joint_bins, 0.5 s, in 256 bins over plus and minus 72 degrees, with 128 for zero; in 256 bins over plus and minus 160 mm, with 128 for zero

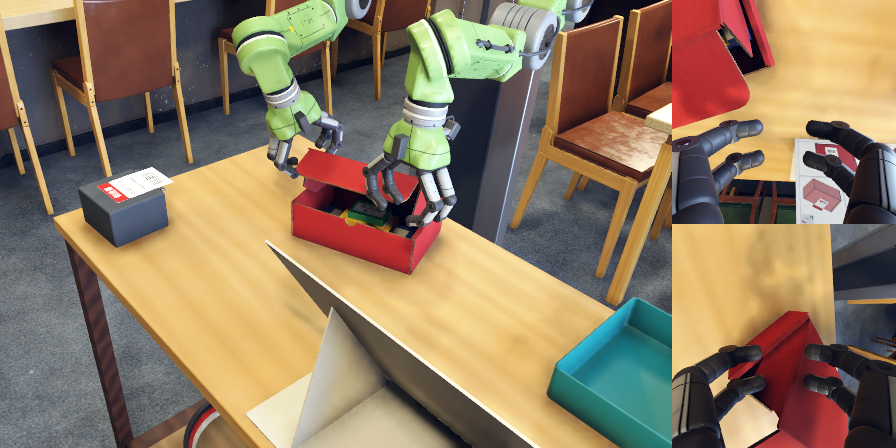R joints -4 11 60 21 131 149 -24, 498 -118 127, -37 17 -91, -78 47 41, 41, tips 19 -29 131, 18 28 131, -18 29 131, -18 -28 131. L joints -7 21 41 45 138 125 37, 636 120 166, 11 -4 -99, 30 95 -1, 41, tips 19 29 131, 18 -28 131, -18 -28 130, -18 29 131. Torso joints 760. Base. Camera 1378 396 672, -74 -38 -56, -48 87 4

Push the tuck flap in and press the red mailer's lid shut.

128 124 128 126 127 130 127 83 128 128 128 128 128 128 128 127 128 128 128 128 113 128 124 134 122 129 163 83 128 128 128 128 128 128 128 128 128 128 128 128 128 128 128 128
